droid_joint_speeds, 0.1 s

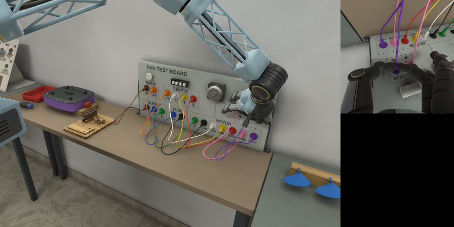R joints 33 67 -34 77 -86 -60 -4, 731 -602 168, 67 11 -74, 16 94 29, 4, tips 0 -17 158, 30 94 177, 0 10 161, -30 94 177. Torso joints 645. Camera -171 -590 601, 84 29 -45, 34 -94 2

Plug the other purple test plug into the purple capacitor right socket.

[0.01, 0.02, -0.01, -0.08, -0.06, -0.06, 0.02, 1.00, 0.000, 0.000, 0.000, 0.000, 0.000, 0.000, 0.000, 0.000, 0.000, 0.000, 0.000, 0.000, 0.000]
